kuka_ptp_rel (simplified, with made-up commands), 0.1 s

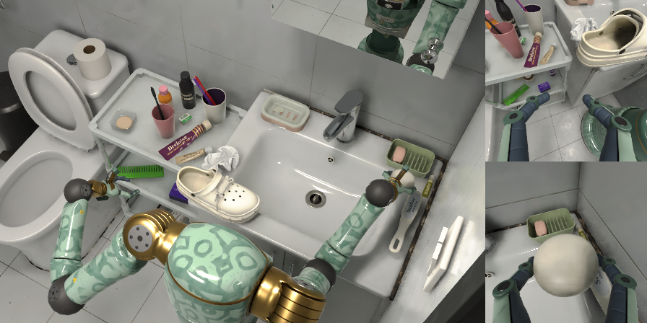R joints 37 -2 13 99 -9 -77 89, 543 -253 935, 76 -20 -62, -25 -97 0, 59, tips 0 -36 97, 0 34 97. L joints -44 28 62 123 -87 69 -139, 215 388 898, 71 -29 -64, -37 -93 1, 35, tips 0 23 97, 0 -23 97. Torso joints 357. Camera -306 -256 2164, 48 27 -83, 47 -88 -2

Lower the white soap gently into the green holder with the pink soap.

R: PTP_REL {A1 5.17, A2 -0.28, A3 -0.19, A4 -7.93, A5 -3.98, A6 2.41, A7 3.80}
R: GRIP(44.1)
L: GRIP(35.8)
